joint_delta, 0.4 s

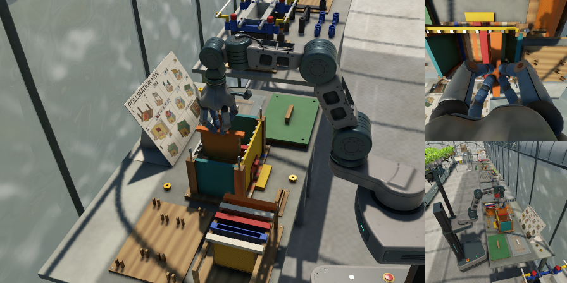R joints 31 -22 18 77 1 85 -40, 599 -155 246, 0 0 -100, 87 50 0, 19, tips 0 -18 158, 19 0 158, 0 20 158, -18 0 158. Torso joints 585. Base. Camera 485 931 1061, 10 -77 -62, -99 -7 -7

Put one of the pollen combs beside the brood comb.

R514482513613493373511485t500531479i457500466m500457466r542500466 B500500500
